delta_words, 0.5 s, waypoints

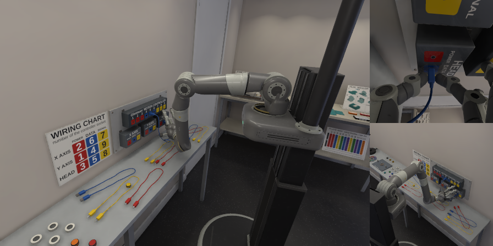R -95 578 1273, -43 -8 90, 3 -100 -7, 12, tips 0 -19 175, 30 97 175, 0 17 178, -30 95 176. Base. Camera 1523, 2 41 91, 100 -6 0

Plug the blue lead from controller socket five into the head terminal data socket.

R right 39 up 17 near 46 tipright 1 open 5t500498499i500513493m500503500r500515492 B500500500
